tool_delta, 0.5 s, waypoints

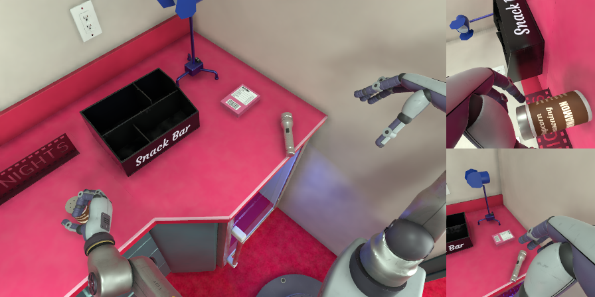R 326 474 395, -55 84 -4, -2 3 100, 106, tips 16 -12 136, 28 115 137, 6 116 138, -18 116 134. L -363 755 301, -88 32 36, -33 13 -93, 43, tips 17 -6 137, 27 -96 138, 6 -36 99, -11 -30 89. Camera 851, 3 84 55, 100 -3 0

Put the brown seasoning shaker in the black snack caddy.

L500500500500500500465t500483500i498520500m500500500r500500500
